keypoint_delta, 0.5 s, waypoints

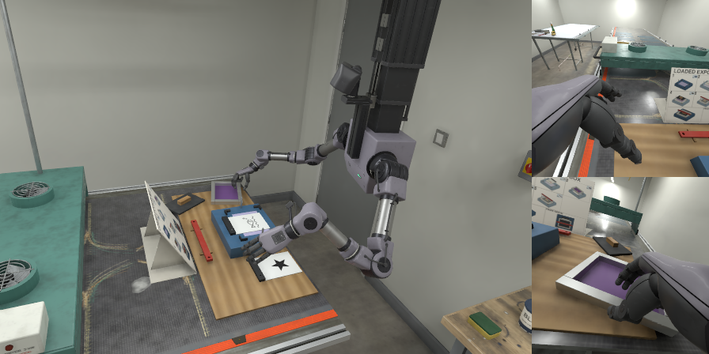R -81 1041 1937, -14 91 -40, -97 -21 -12, 41, tips 15 19 125, 23 74 126, 5 75 126, -11 40 66, -27 37 59. L 31 787 1043, -38 79 48, 78 -1 63, 96, tips 15 12 123, 26 -105 124, 5 -106 125, -16 -106 122, -40 -102 103. Base. Camera 1095, 3 44 90, 100 -7 0

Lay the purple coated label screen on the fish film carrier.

R501529498480497499518504504t500510500i498488500m500490500r500500500l500500500 L500500500t500500500i500500500m500500500 B500500500
